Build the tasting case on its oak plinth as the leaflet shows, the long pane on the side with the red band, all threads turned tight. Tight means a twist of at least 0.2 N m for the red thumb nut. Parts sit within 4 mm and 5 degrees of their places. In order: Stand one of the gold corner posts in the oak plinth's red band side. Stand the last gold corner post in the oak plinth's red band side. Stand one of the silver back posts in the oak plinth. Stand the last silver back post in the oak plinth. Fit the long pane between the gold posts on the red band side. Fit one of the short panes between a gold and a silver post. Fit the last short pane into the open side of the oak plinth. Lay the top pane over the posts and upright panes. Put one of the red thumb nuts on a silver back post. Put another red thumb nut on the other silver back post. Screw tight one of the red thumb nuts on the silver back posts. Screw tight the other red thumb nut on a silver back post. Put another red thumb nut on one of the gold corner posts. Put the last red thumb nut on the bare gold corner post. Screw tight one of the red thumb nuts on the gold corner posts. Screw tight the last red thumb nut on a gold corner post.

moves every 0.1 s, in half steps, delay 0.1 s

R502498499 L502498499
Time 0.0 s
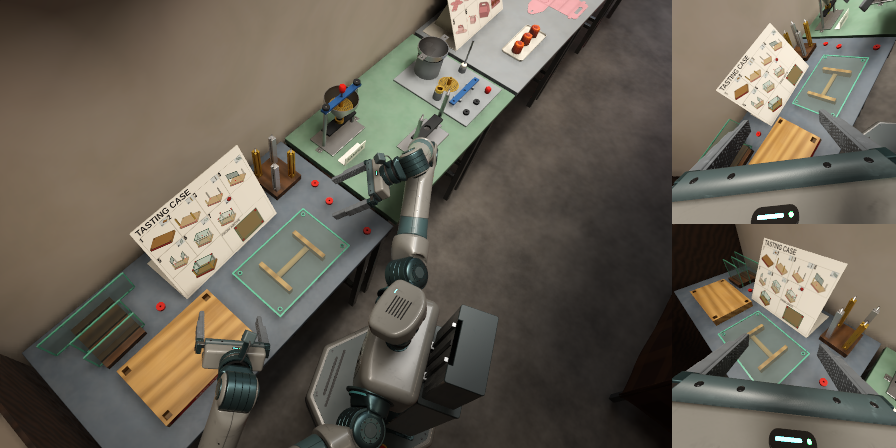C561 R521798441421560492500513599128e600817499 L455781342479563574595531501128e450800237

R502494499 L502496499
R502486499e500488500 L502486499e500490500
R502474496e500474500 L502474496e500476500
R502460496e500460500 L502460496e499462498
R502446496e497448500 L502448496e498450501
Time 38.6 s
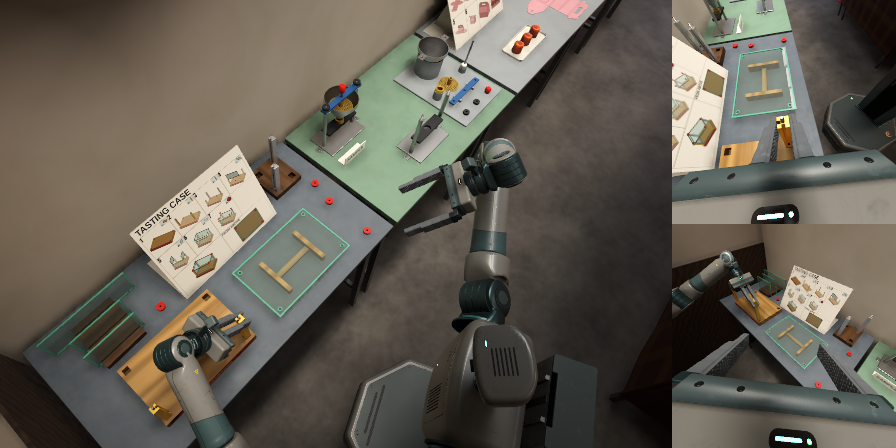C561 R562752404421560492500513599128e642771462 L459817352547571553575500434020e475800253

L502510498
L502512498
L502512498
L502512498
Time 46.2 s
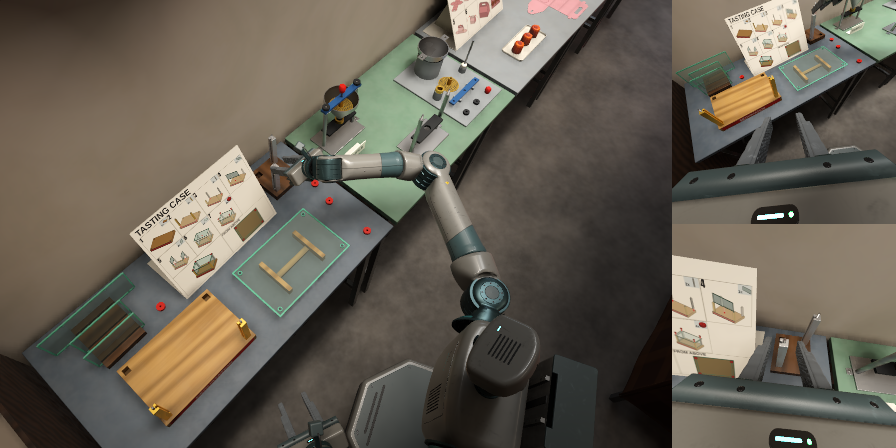C561 R476811480442564550565500576046e596789462 L496780292470571564591500542045e497779181

L502498499
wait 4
R503494497 L503498500
hold
L503500500
hold
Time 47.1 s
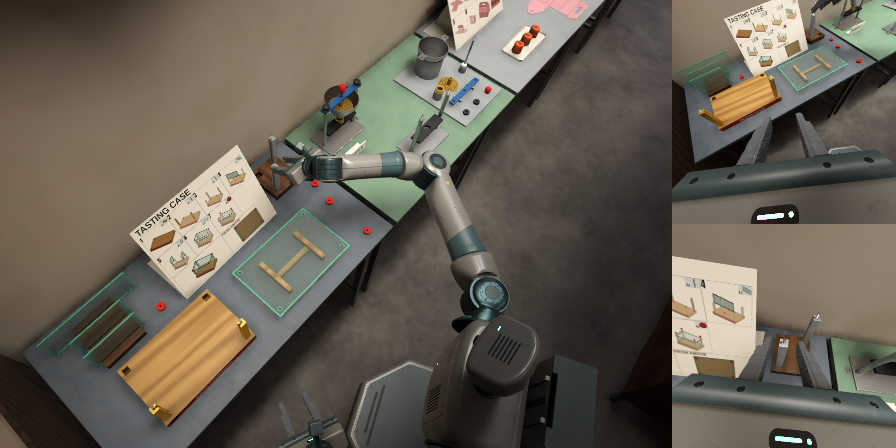C561 R476810480442564550565500576046e596788462 L496780293470571564591500542045e497779181

hold
hold
R495516507
R487534513
R480550519e485516497
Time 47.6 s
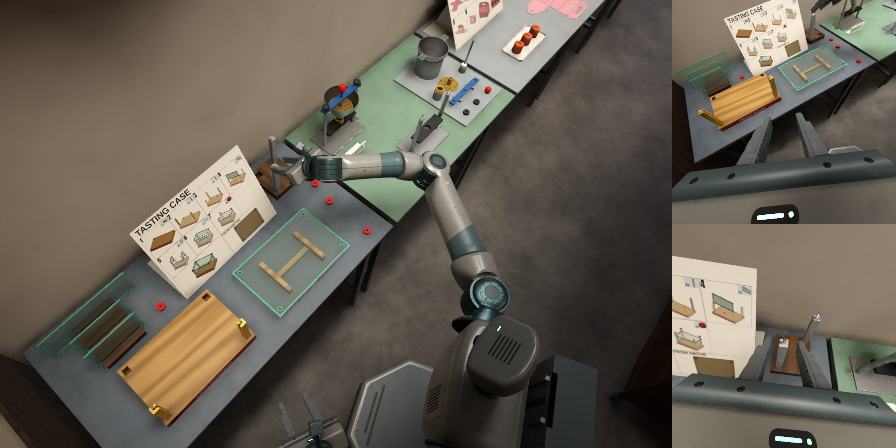C561 R476811481442564550565500576046e596789462 L496780293470571564591500542045e497779181

R478550521e483516496
R480546519500500500500e483514496
R483540517
R483532514
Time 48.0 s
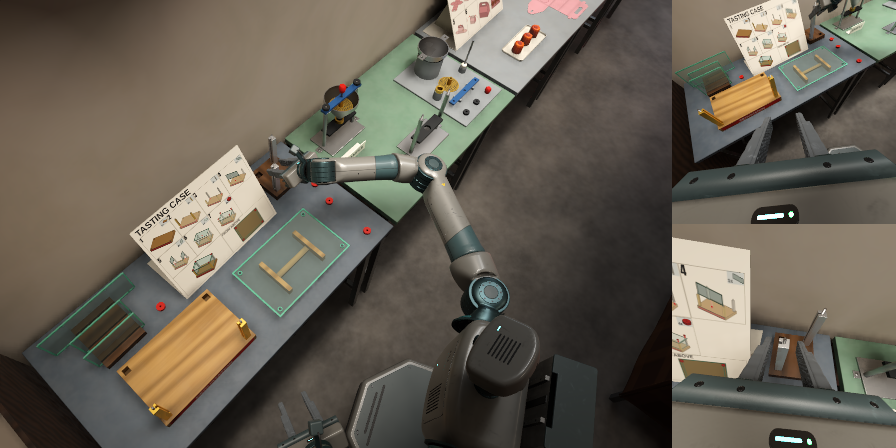C561 R472820484442565550565500576046e595791462 L495780293470571564591500542045e497779181

R485528513
R491520508
hold
hold
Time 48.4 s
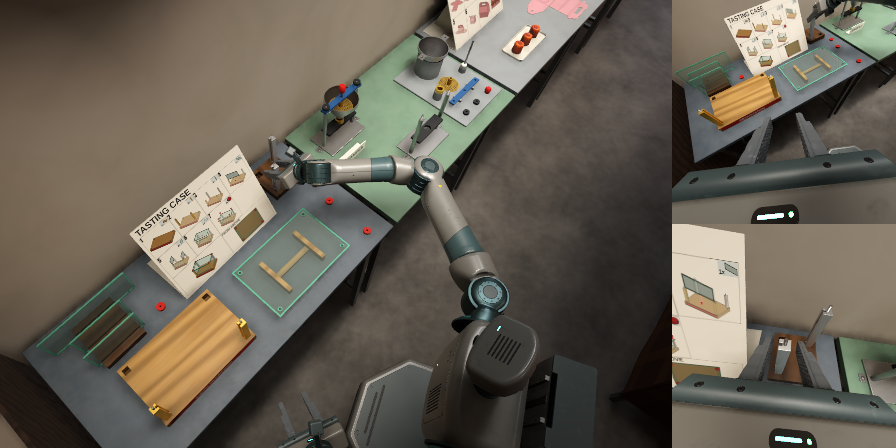C561 R470825487442565550565500576046e593793461 L495780293470571564591500542045e497779181

hold
R502496499500500500460
R502498499500500500460
R502498499500500500462
hold
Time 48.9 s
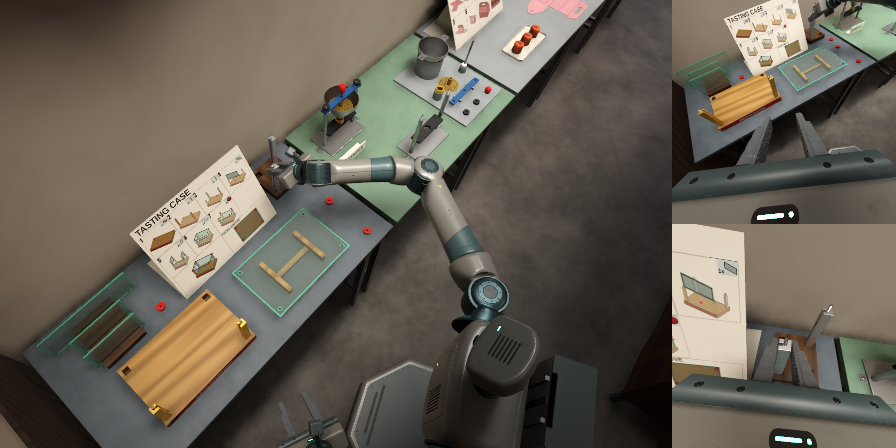C561 R470825487442564550565500576019e593794461 L496780293470571564591500542045e497779181

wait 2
R502468499
R502438496
R493410482500492500500
R486402465500482500500
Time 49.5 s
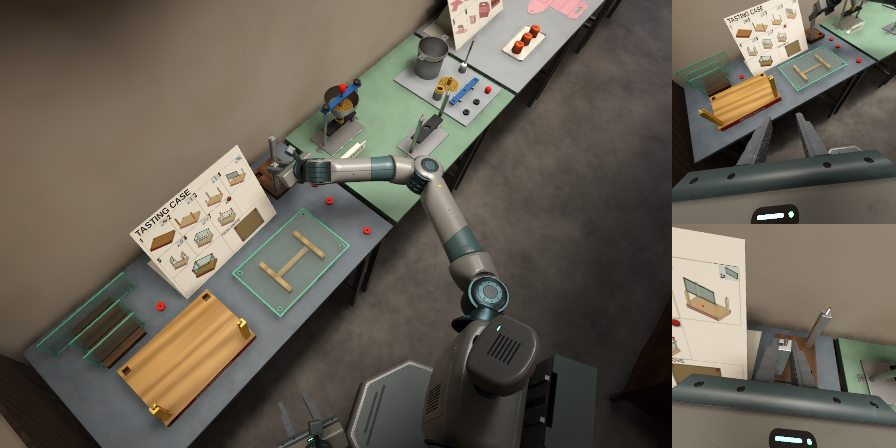C561 R469822487442565550565500576020e592792461 L495780293470571564591500542045e497779181

R474396444501468502500
R465394427501458502500e488458495
R459394414501452502500
R456400404500448500500
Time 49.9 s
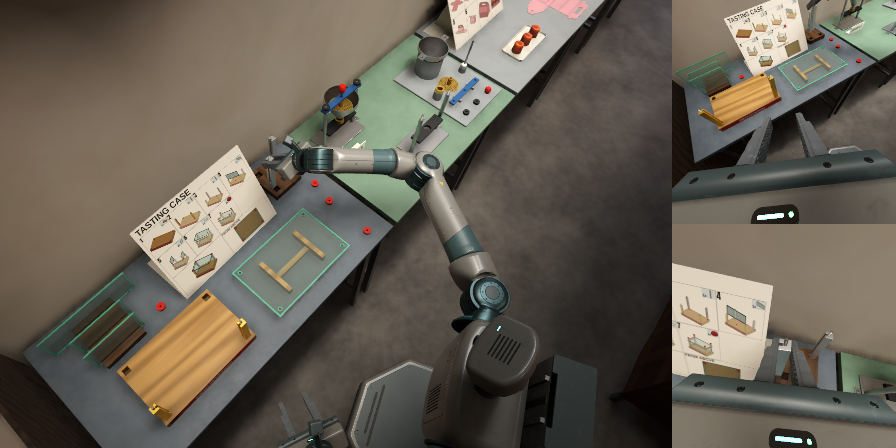C561 R466805479435565541553500585020e590786460 L496780293470571564591500542045e497779181

R450418390500446500500
R446438379500444500500
R442466371500446500500
R441488367498446501500
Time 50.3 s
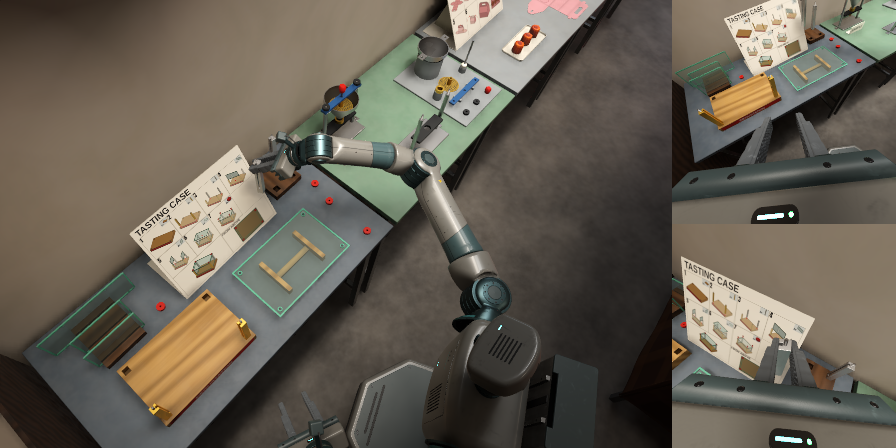C561 R457791461426565519525500597020e585780458 L496780293470571564591500542045e497778181

R443510366498450501500
R444520367500452503500
R444526367501454502500e436514467
R444530367501452502500
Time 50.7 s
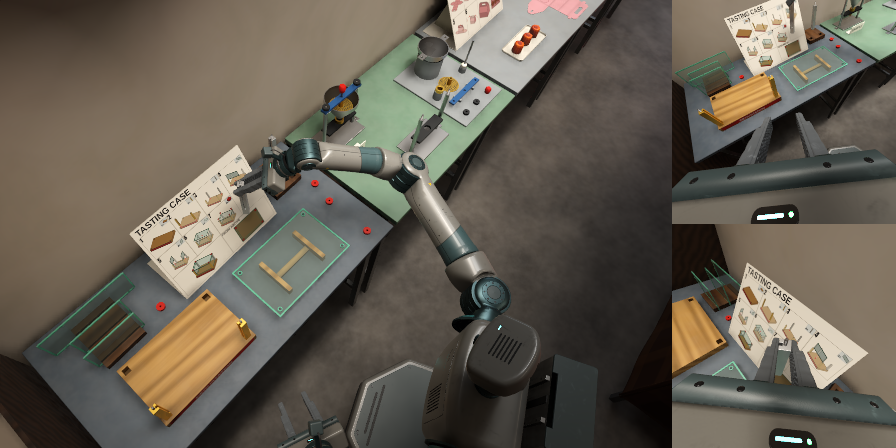C561 R447791439424565496495500600020e575782454 L495780293470571564591500542045e497778181

R445530369500454500500
R445530369500454500500
R448530369500454500500
R449530370498454501500
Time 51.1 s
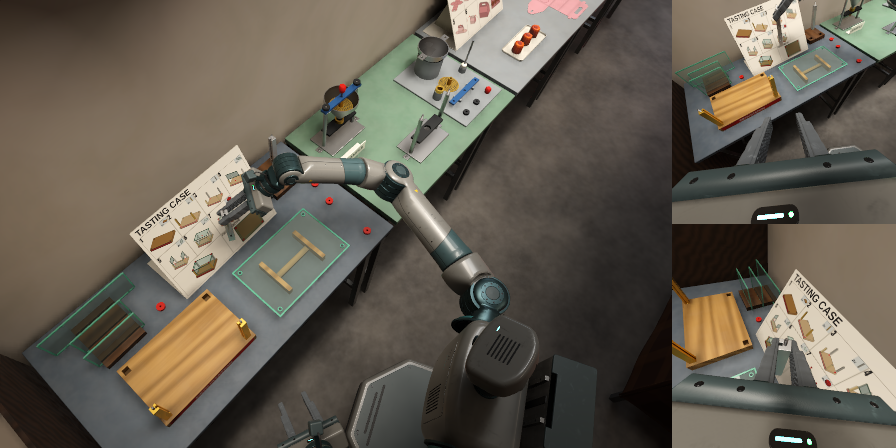C561 R437797417428565476468500595020e564784448 L495780293470571564591500542045e497779181

R449530370498454501500
R451530372498454501500
R453528378500456500500
R457528390500460500500
